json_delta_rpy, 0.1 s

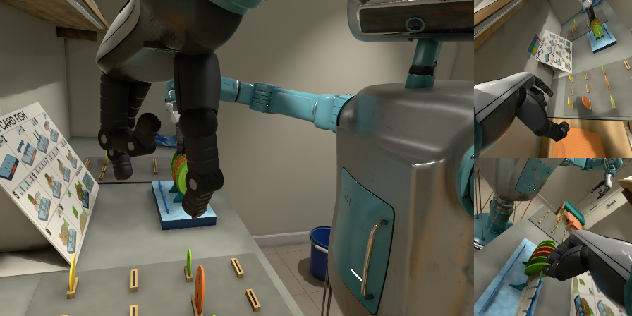R 515 -356 170, -2 4 -100, -19 98 4, 3, tips 14 35 125, 23 50 126, 6 55 125. L 451 267 316, 0 -1 -100, -77 64 0, 44, tips 15 -6 121, 15 -87 122, 6 -44 74. Base. Camera 406 472 399, -6 -96 -28, -99 3 9

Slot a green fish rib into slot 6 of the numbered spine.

{"right": {"position": {"x": 0.0, "y": -0.5, "z": 4.2}, "grip": 0.14, "thumb": {"thumb_x": 0.9, "thumb_y": -4.0, "thumb_z": -0.1}, "index": {"index_x": -1.1, "index_y": 1.9, "index_z": -1.7}, "middle": {"middle_x": 0.0, "middle_y": 3.7, "middle_z": -0.1}}}
